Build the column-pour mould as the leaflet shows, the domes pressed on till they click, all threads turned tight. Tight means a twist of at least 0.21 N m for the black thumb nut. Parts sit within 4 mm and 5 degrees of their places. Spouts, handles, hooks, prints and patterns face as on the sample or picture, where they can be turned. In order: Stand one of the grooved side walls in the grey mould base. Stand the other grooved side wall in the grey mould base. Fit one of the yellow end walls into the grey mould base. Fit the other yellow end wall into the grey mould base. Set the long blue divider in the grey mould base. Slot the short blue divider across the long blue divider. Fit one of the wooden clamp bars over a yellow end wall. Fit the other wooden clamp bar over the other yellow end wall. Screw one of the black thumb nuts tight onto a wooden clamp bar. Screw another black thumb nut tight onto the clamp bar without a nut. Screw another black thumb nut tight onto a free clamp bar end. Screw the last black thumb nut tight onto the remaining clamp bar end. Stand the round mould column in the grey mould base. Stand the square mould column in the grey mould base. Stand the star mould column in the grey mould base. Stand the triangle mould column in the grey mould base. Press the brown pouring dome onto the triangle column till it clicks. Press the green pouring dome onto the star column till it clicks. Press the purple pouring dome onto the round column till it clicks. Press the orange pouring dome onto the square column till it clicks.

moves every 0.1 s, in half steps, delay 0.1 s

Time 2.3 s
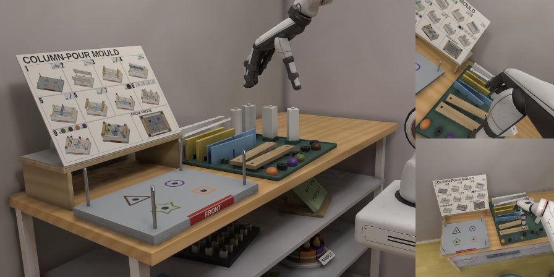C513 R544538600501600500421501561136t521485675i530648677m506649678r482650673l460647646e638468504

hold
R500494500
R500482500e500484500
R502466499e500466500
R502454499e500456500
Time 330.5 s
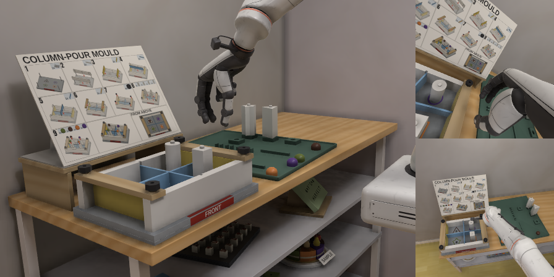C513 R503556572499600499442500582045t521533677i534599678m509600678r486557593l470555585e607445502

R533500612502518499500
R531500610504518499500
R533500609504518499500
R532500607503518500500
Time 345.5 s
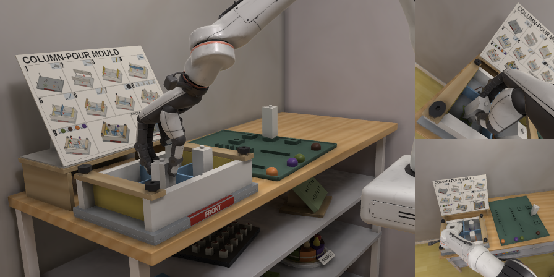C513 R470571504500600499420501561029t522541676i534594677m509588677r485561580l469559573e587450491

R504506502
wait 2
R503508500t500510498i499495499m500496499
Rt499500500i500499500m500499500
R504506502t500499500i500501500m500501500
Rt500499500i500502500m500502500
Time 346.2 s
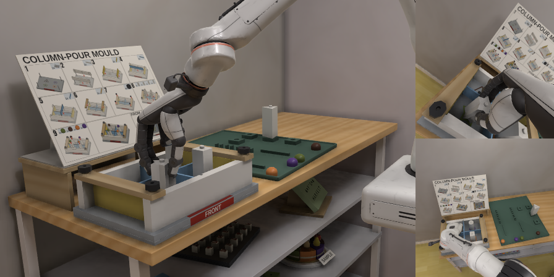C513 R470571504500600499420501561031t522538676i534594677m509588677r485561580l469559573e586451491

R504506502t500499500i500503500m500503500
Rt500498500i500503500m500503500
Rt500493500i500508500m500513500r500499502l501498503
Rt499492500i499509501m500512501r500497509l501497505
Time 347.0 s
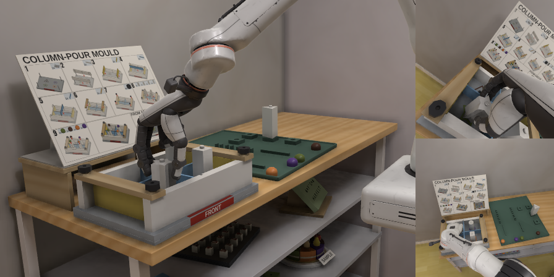C513 R470572504501600499421501561051t521531676i533603678m509602678r486558588l469556581e586451491

R503474500r500500503l501500503
R503462500r500500503
R505450507r500500503l501500502
R510446515
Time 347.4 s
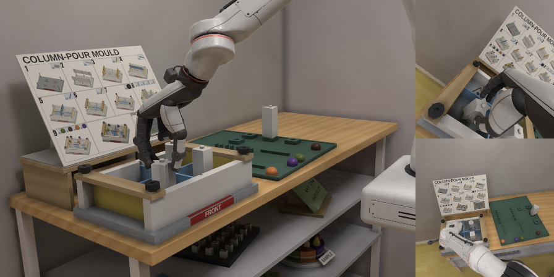C513 R470565505500600499421501561049t521531676i534601678m509602678r486558592l470556584e590449491

R517448527r500499502
R525454541
R532462558500498500500
R539476575500496500500
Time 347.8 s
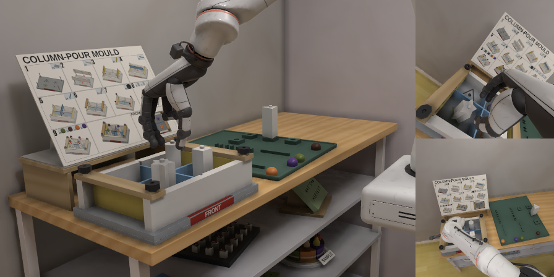C513 R475555513500600499420501560049t522531676i534601678m509602678r486557594l470556584e598446493

R545488588500496500500
R551498596500496500500
R553502599500496500500
R554504604502496499500
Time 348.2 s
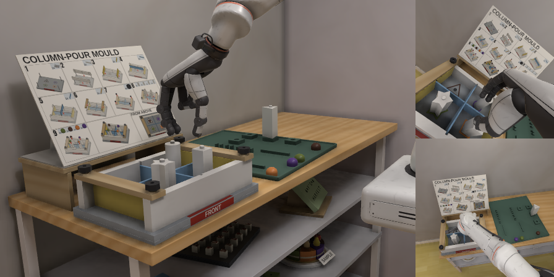C513 R485554533500600498418501557049t522531676i534601678m509602678r486557594l470556584e605444497

R553502602
R555504601502498499500
R555502601503496500500
R554502604503496500500
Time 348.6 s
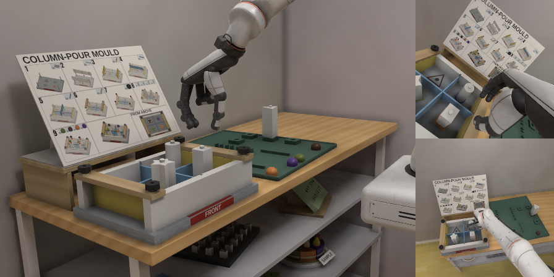C513 R496555555500600498417501555049t522531676i534601678m509602678r486557594l470556584e608444500

R553504602502496499500
R553504602502496499500
R555504601503496500500
R555504601503496500500
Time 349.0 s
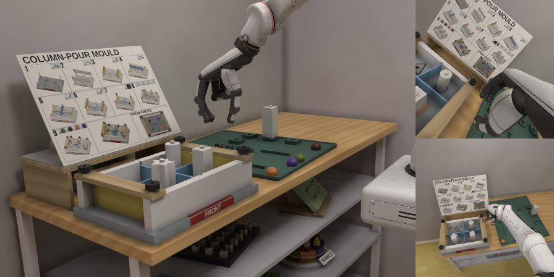C513 R507556577500600498415501553049t522531676i534601678m509602678r486557594l470556584e608445505

R555504601502496499500
R553504602502496499500
R552504601503496500500
R553502599503496500500
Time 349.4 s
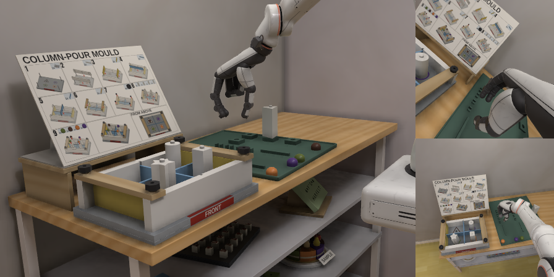C513 R518558600500600498413501550049t522531676i534601678m509602678r486557594l470556584e606447515

R555502601502496499500
R555504601502496499500
R555504601503496500500
R553504599503496500500
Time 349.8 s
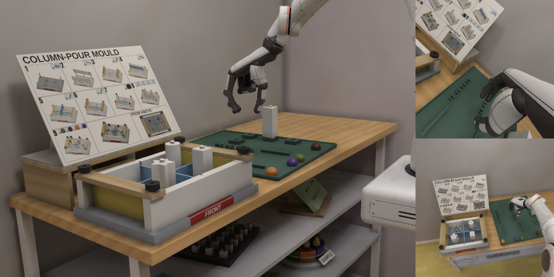C513 R529559622500600499412501547049t522531676i534601678m509602678r486557594l470556584e605452528

R552502598
R552502601502498499500
R552502598503496500500
R553504599503496500500
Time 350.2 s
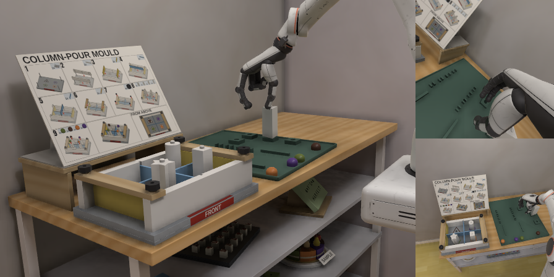C513 R540560644500600499410501544049t522531676i534601678m509602678r486557594l470556584e606461543

R552504593503496500500
R546504585
R537504569503498500500
R529504555
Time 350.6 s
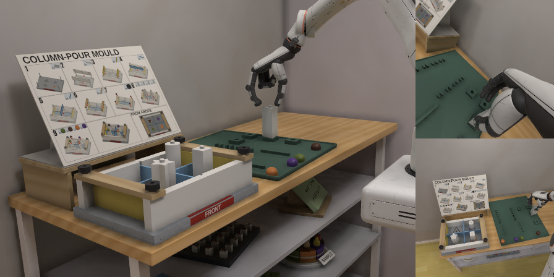C513 R550561662500600499409500542049t522531676i534601678m509602678r486557594l470556584e607472556

R521504539
R513502525
R508500511
hold
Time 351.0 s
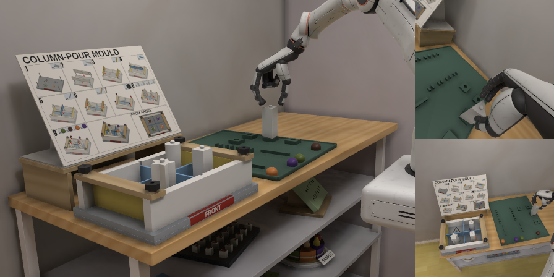C513 R553562669500600500409500542049t522531676i534601678m509602678r486557594l470556584e608478561

R500496497500498500500
hold
hold
hold
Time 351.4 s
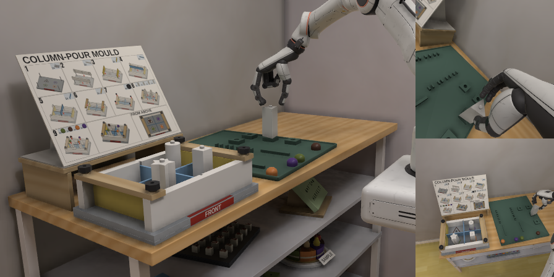C513 R553562669500600499409500541049t522531676i534601678m509602678r486557594l470556584e608478561

hold
hold
R497498495
hold
R498496494
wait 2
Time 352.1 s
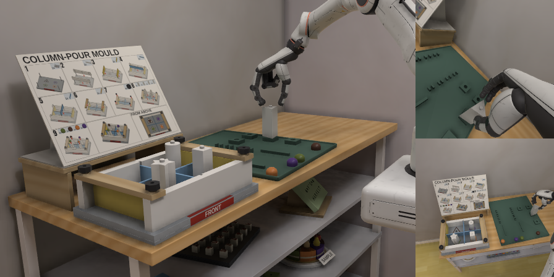C513 R553562669500600499409500541049t522531676i534601678m509602678r486557594l470556584e608478561

R497504502500504500500
R494510509500506500500
R493518507502506499500
R496524505502506499500
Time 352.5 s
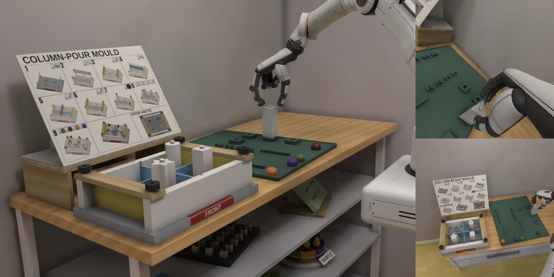C513 R552564670500600499410500543049t522531676i534601678m509602678r486557594l470556584e607479562

R500526500
R502526499501500502500
R500522497
R500514497
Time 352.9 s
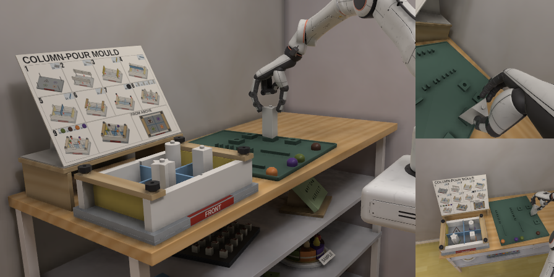C513 R551570671500600500411500545049t522531676i534601678m509602678r486557594l470556584e607481563

R500506497
hold
hold
hold
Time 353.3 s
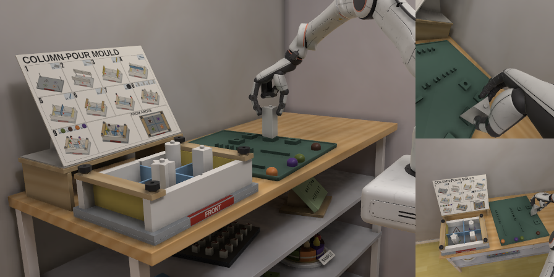C513 R551571671500600500411500545049t522531676i534601678m509602678r486557594l470556584e607481563

Rt500504500i500495500m500495500
hold
Rt500504500i500494500m500495500
Rt500504500i500494500m500495500
Ri500494500m500495500
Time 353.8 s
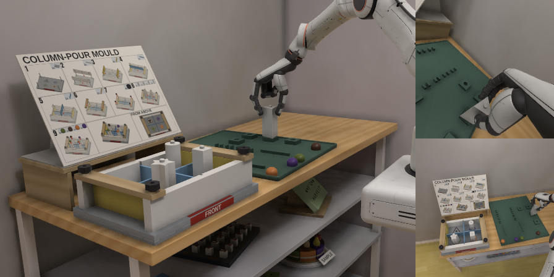C513 R551571671500600500411500545039t522535676i534595678m509596678r486557594l470556584e607481563

Rt500499500i500494500m500495500
Ri500499500m500495500
Rm500494500
Rm500494500
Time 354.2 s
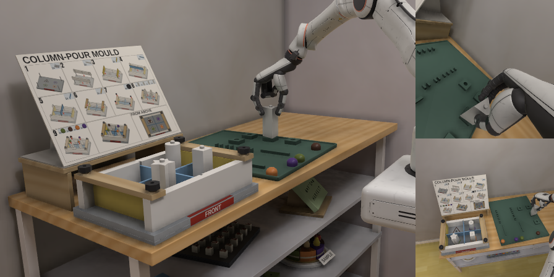C513 R551571671500600500411500545036t522534677i534591678m509590678r486557594l470556584e607481563

Rm500494499
Rm500494499
Rm500494499
Rm500494500
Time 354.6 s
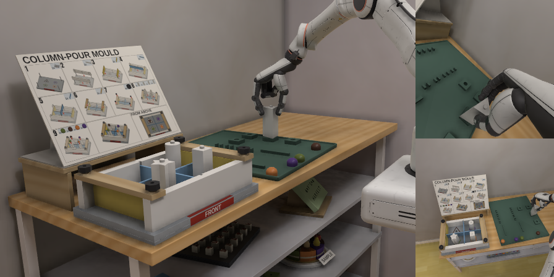C513 R551571671500600500411500545034t522533677i534592678m509585678r486557594l470556584e607481563

Rm500494500
Rm500494499
Rm500493499
Rm500492499
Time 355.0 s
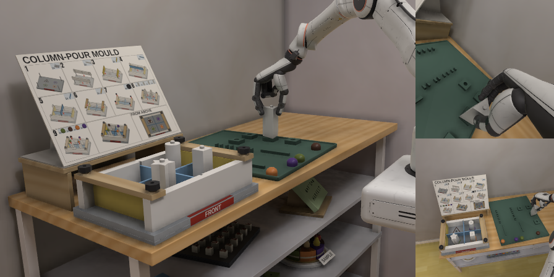C513 R551571671500600500411500545034t522532677i534592678m509581679r486557594l470556584e607481563

Rt499504500i500498500m500497499
Rt500512498i499494499m500495497r500500498l500500499
Rt501521496i499490498m499492495r500500496l500500496
Rt501527493i498488496m499488493r500500496l501500496
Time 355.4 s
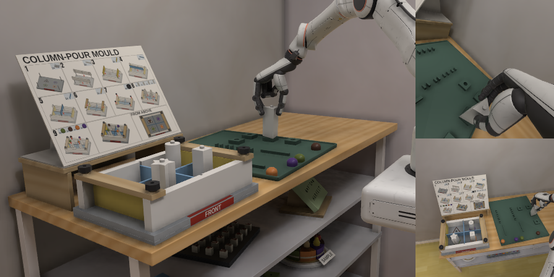C513 R551571671500600500411500545031t522533677i534591679m509580679r486557592l470556583e607481563

Rt501519496i499492497m499491495r500500496l501501496
R500494497t500517497r500500496l501501496
R500486497r500501496
R496478491500498500500r500501496l501501497
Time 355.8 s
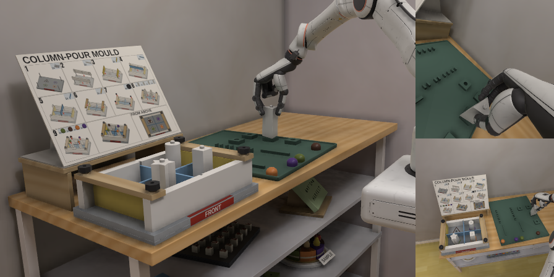C513 R551571671500600500411500545029t522535677i534590678m508580678r486557586l470557578e607481563

R489470481500494500500t500518496i498492498r500501496l500501497
R480464468500490500500t500517496r500501496l500501497
R472460454500486500500t500519496m500491496r500501496l500501497
R463460438500480500500t500521495i498490497m500490495
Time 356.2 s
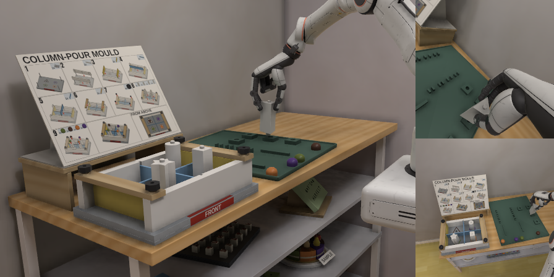C513 R547564665500600500408500539029t522535677i534590678m508580678r486558582l469558574e606476559

R451462424500474500500t500523494i498489497m500488495r499502498l500501498
R445464416500470500500
R441470410499468498500r499502499
R439470404497466500500
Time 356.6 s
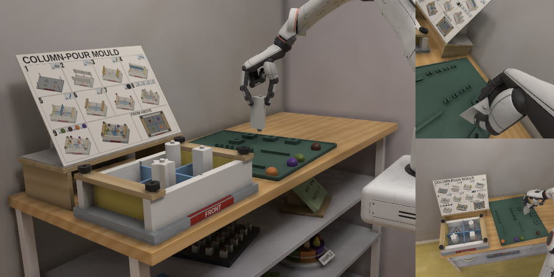C513 R536557648500600501402500518029t523535677i535590678m509580679r486560580l469559572e603469551

R439472404497466500500
R440472405497466500500
R439472404497466500500
R437470405498466501500
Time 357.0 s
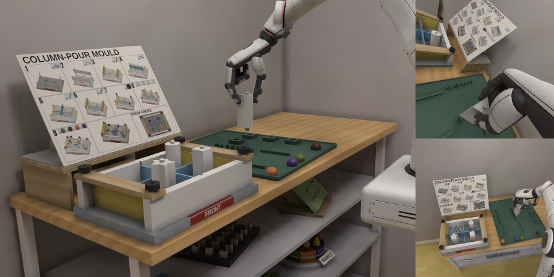C513 R523552628501600501400501493029t523535677i535590678m509580679r485560580l469559572e599463544

R439470404498468501500
R438470402496468501500
R440472405496466501500
R440474408497466500500
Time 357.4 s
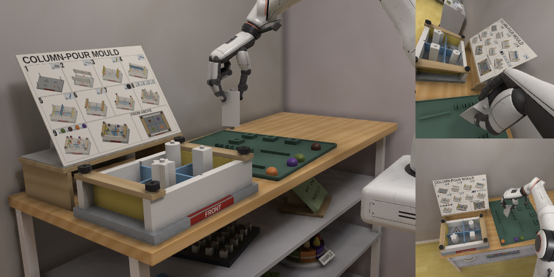C513 R510546608500600501405500469029t523535677i535590678m509580679r485561580l469559572e595461537

R438472406497468500500
R438470402497466500500
R439472404498466501500
R439472404498466501500
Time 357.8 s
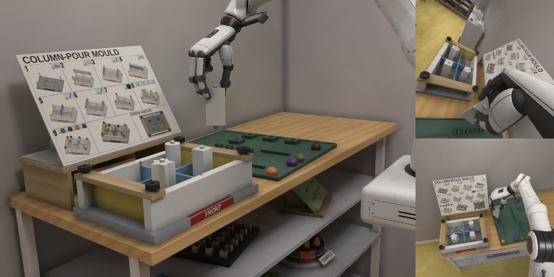C513 R496541587500600501416501446029t523535677i535590678m509580679r485561580l469559572e589460532

R440472408498468501500
R438472406497468500500
R440472405497468500500
R441476407498466501500
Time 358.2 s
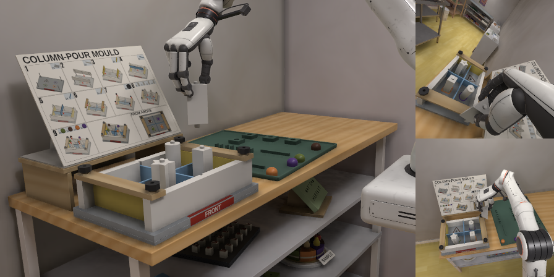C513 R483535567501600500431501428029t523535677i535590678m509580679r485561580l469559572e581463528

R442484408498468501500
R442496408497468500500
R445508412498470501500
R447520415498470501500
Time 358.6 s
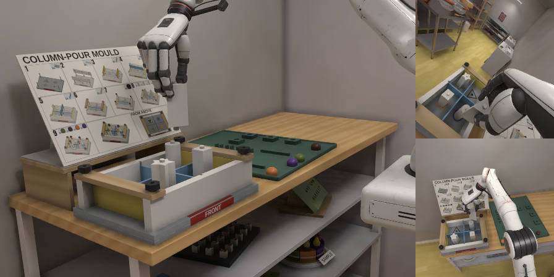C513 R470534548501600500451501413029t523535677i535590678m509580679r485561580l469559572e570469525

R447532415498470501500
R448544419498472501500
R451552424498474501500
R459558431498476501500
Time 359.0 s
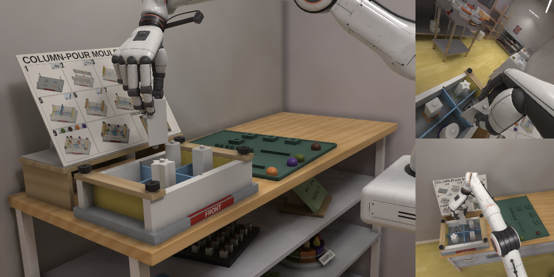C513 R458543530501600500471500404029t523535677i535590678m509580679r485561580l469559572e557480521

R466562441498480501500
R473560455498484501500
R480556468500488503500
R489550481500492503500
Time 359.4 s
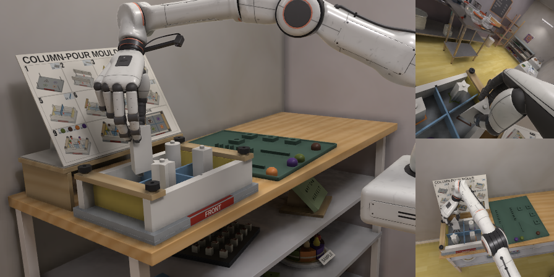C513 R451557519501600500484500401029t523535677i535590678m509580679r485561580l469559572e549491518

R496542491
R500530497t499523494m500489494r500501499
R503520500
R503510500500500500500
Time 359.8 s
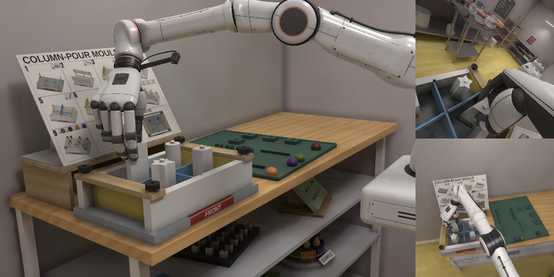C513 R450565518500600500485500401029t523535677i535590678m509581679r486561579l469559572e548493518

hold
hold
hold
hold
hold
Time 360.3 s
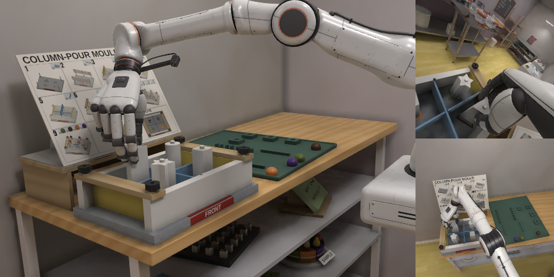C513 R450566518501600500485500401029t522536677i535590678m509581679r486561579l469559572e548494518

R507496503
hold
hold
hold
R500500497503500500500
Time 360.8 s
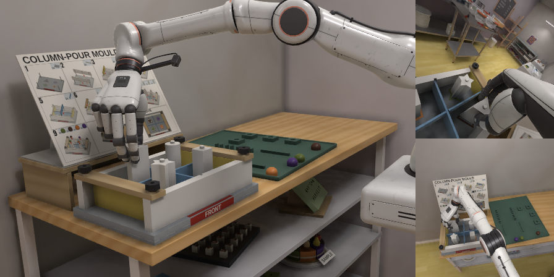C513 R451566518500600500485500401029t522536677i535590678m509581678r486561579l469559572e548493518

R498502497
R495504496504500502500
R493504497504502502500
hold
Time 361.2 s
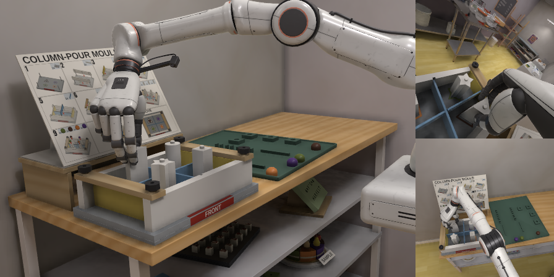C513 R449567518500600502485502401029t522536677i535590678m509581678r486561579l469559572e547494517

hold
hold
R504500499501500502500
R504504499
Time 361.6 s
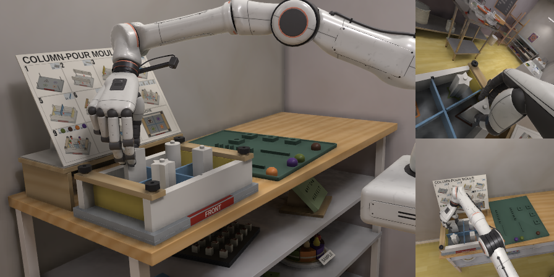C513 R449567518500600503484503401029t522536677i535590678m509581678r486561579l469559572e548493517

R503506498
R504508499
R504508499
R503504500
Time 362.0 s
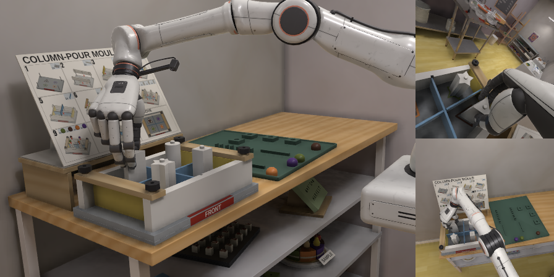C513 R449569517499600503484503401029t523536677i535590678m509581678r486561579l469559572e548493517

R503500500
hold
hold
hold
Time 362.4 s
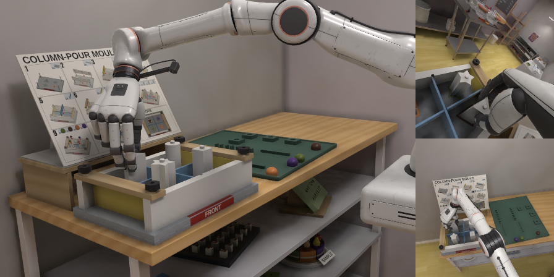C513 R449570517499600503484503401029t523536677i535590678m509581678r486561579l469559572e548493517

R503498500
R503502500
R503504500
R503504500500498500500
R504504499
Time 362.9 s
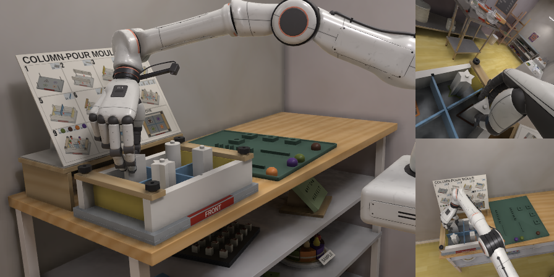C513 R449571517499600503485503401029t522535677i535590678m509581678r486561579l469559572e547494517

hold
R503504500
hold
hold
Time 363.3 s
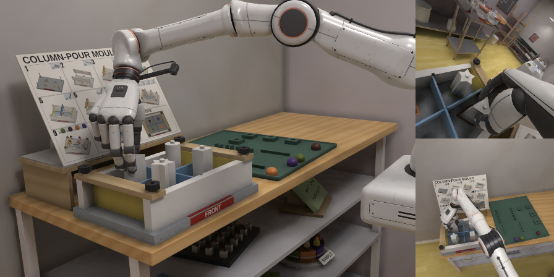C513 R449571517499600503485503401029t523535677i535590678m509581678r486561579l469559572e547494517

R504506499t499517496i497491498m499492497
Rt500506499i499497499m500497499
Rt500499500i500501500m500501500
Rt500499500i501502500m501502500
Rt500499500i500502500m500503500
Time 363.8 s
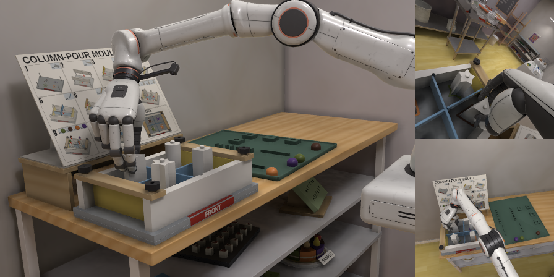C513 R449571517499600503485503401031t522533677i535591678m509581678r486561579l469559572e547494517

Rt500498500i500502500m500503500
Rt500495500i499505500m500507500r500499502l500499502
Rt500491500i499511500m500519500
Rt499494500i499509500m500520500r500497508l501497507
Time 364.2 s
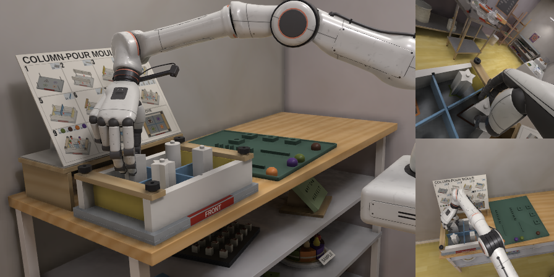C513 R449572517499600503485503401040t522530677i535595678m509587678r486560580l469559573e547494517

Rt499499500i499505500m500512500r500498505l501498505
Rt499504500i499500500r500496506l501498508
Rt500505500i500499500r500499507
R503496500t500504500l501499505
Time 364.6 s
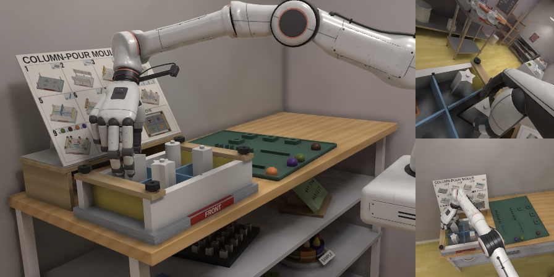C513 R449572517499600503485503401053t521528677i533602678m509602678r486557588l469556580e547494517

R503490500m500499500r500501505
R503482500l501500502
R504468502
R507458503
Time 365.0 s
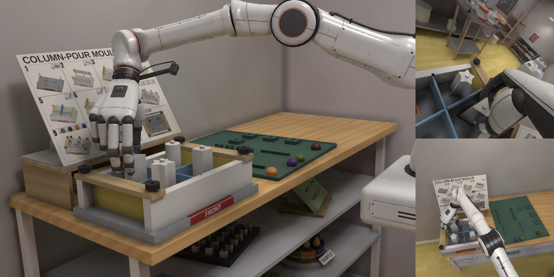C513 R449570517499600503485503401050t522531677i534602678m509602678r486557594l470555584e547494517

R513452508500504500500
R522452517500506500500
R534456527500510500500
R547464538500514500500
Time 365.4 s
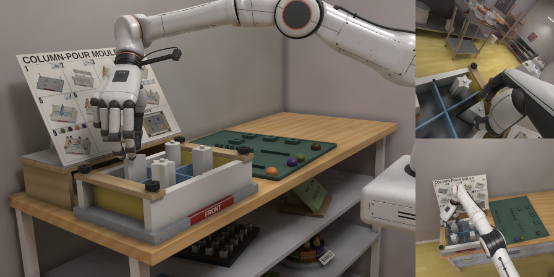C513 R452560520499600504482503402050t522531677i534602678m509601678r486557594l470555585e552486518

R561478548498518501500
R573490558498522501500
R581504565499526498500
R583510569499526498500
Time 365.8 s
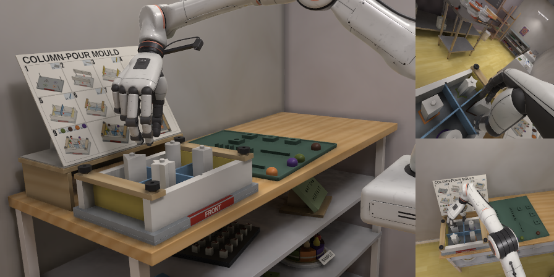C513 R465557531499600503468502405050t522531677i534602678m509601678r486557594l470555585e566470520

R585516572499526498500
R585514572500526500500
R586516574502528499500
R585518572500528497500
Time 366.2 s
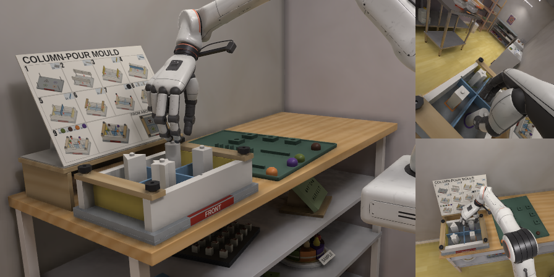C513 R483560546499600502449502414050t522531677i534602678m509601678r486557594l470555585e579461522

R584520570499526498500
R584520570500526500500
R586518569502526499500
R587520571500526497500
